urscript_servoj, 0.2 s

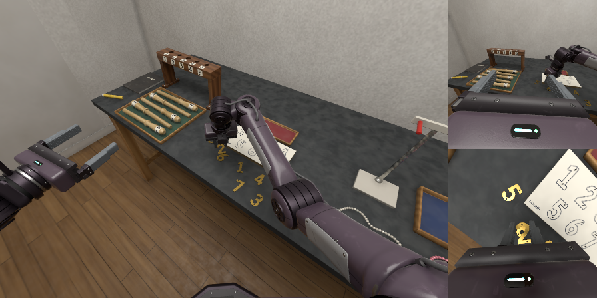R joints 49 -8 -13 55 -68 -88 -100, 643 -25 58, 26 1 -97, 7 -100 1, 29. L joints -9 15 48 135 -72 -3 -132, 466 284 283, 87 -48 -7, -49 -87 -8, 110. Torso joints 689. Camera 134 -3 598, 66 -5 -75, -7 -100 0
servoj([0.8537, -0.1393, -0.2330, 0.9636, -1.1941, -1.5427, -1.7460]) # right
rq_move(189) # right
servoj([-0.1522, 0.2591, 0.8343, 2.3614, -1.2556, -0.0482, -2.3065]) # left
rq_move(0) # left
set_torso([0.689])

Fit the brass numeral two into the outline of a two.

servoj([0.8500, -0.1196, -0.2128, 0.9730, -1.1460, -1.5799, -1.6786]) # right
rq_move(197) # right
